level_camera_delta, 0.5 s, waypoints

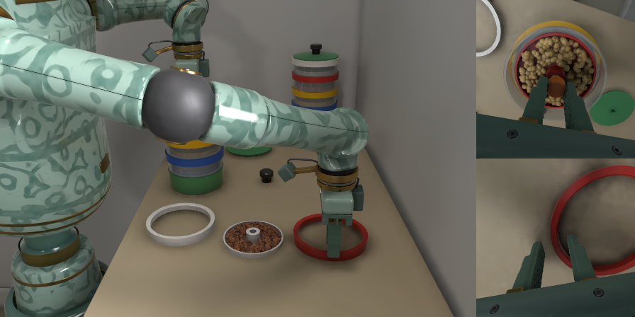R 152 469 681, 0 100 0, 13 0 99, 30. L -118 313 1011, 0 100 0, -1 0 100, 22. Base. Camera 1324, -1 40 92, 100 4 0

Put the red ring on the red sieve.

R501515501500500500477 L500522500500500500479 B500500500
